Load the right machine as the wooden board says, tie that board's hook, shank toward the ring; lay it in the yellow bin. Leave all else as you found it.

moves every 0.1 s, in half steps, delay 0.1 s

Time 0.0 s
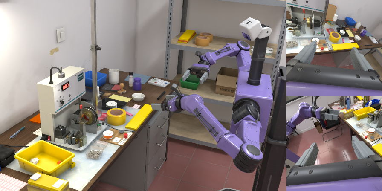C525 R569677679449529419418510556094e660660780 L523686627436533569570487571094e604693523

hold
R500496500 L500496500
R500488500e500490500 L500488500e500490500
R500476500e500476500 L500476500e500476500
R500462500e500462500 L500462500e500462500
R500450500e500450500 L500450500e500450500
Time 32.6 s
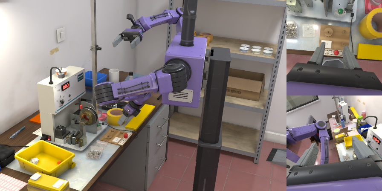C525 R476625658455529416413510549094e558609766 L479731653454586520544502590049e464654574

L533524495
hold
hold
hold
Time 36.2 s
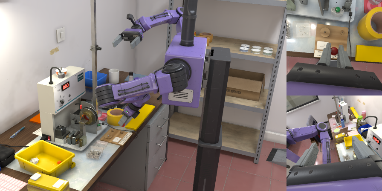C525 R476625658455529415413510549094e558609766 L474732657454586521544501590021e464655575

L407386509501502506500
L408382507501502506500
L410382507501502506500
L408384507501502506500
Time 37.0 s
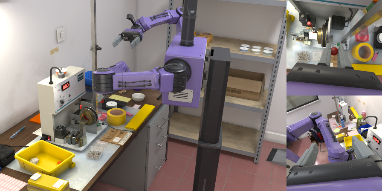C525 R476625658455529415413510549094e558609766 L446698660450584523545503589021e462635566

L386404499
L394398496
L403392496501504502500
L405392501500504500500
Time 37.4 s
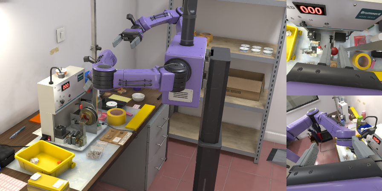C525 R476625658455529415413510549094e557608766 L428684660449583523547504588021e463630564

L405398510501506497500
L401406521499508494500
L399414531500510491500
L404412544500514491500
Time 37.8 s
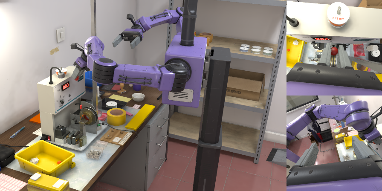C525 R476625658455529416414510549094e557608766 L414668661451584524549504587021e463624566

L412416553502516490500
L425438552501514493500
L438470543
L459494526
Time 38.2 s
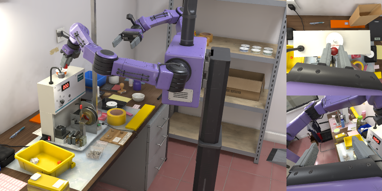C525 R476625658455530416414510549094e557608766 L400655668458587527556501583021e463620580

hold
L491504504
hold
hold
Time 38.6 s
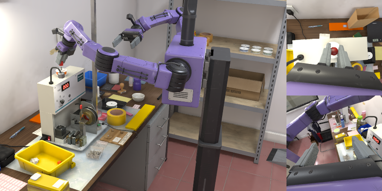C525 R476625658455529416414510549094e558608766 L395655671459587528557500582021e463620586

hold
L499504503
L499510503
L498514501
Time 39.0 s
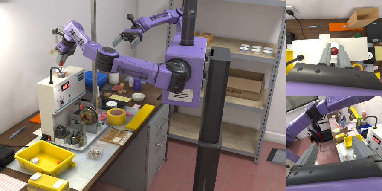C525 R476625658455529415413510549094e557608766 L395655671459587528557500582021e463620587

L498516501
L500518500
L500518500
L500514500
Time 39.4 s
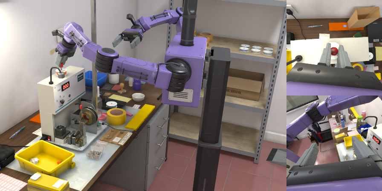C525 R476625658455529415413510549094e557608766 L394657672459587528557500582021e463621587

hold
hold
hold
hold
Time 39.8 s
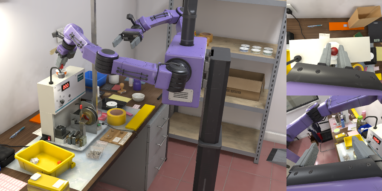C525 R476625658455529416413510549094e557608766 L394659671459587528557500582021e463622586

hold
L500506500
L500512500
L498518501
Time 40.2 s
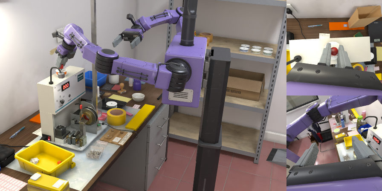C525 R476625658455529415413510549094e557608766 L394659671459587528557500582021e463622586

L498518501
L498518501
L499520503
L499522503
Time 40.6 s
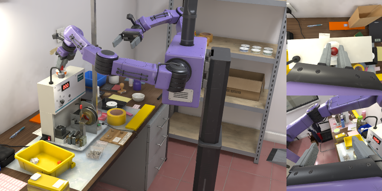C525 R476625658455529416413510549094e557608766 L394661671459586528557500582021e463623586

L499528503
hold
hold
L499526503
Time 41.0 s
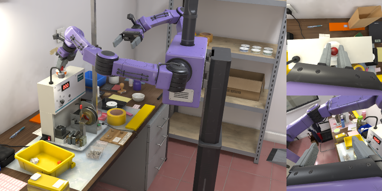C525 R476625658455529416413510549094e557608766 L394661671457586529557501582021e463624585

hold
hold
hold
L499516503
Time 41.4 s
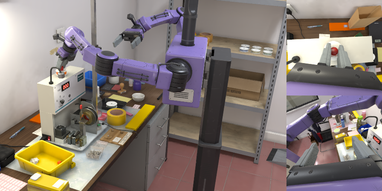C525 R476625658455529416413510549094e557608766 L394661671457586529557501582021e463624585

L499508503
L499500503
L499494503
L499492503
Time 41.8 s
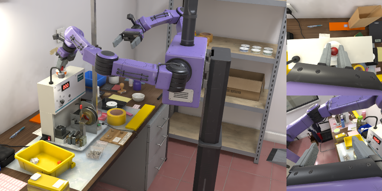C525 R476625658455529416413510549094e557609766 L394662671458586529557501582021e463624586

hold
hold
hold
L499496503
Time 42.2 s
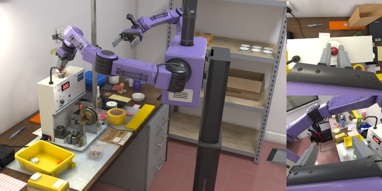C525 R476625658455530416413510549094e558609766 L394662671459587528557500582021e463623586

L500500500503500501515
hold
hold
L500502500500500500500
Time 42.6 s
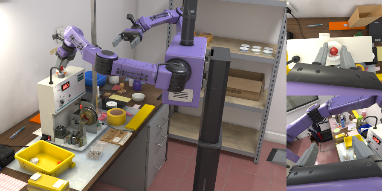C525 R476625658455529416413510549094e558608766 L394661671459587529557500582036e463623586

L499496498
L503480496
L508458494
L523438487499502498500
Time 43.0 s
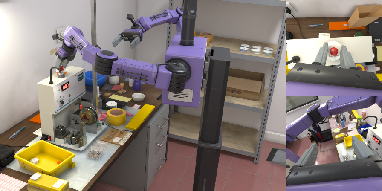C525 R476625658455529416414510549094e558608766 L394661671459587529557500582036e463623586

L538436477496506497500
L560472467492516493500
L578522460488526488494e498504436
L594562455484532485500e497522428
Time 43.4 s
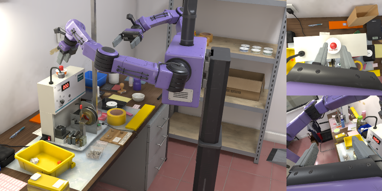C525 R476625658455529415413510549094e557609766 L399653669461587529559501580036e463618582

L602584453481536484494
L605596454481536484500
L603606455481536483494
L595614457479536484500
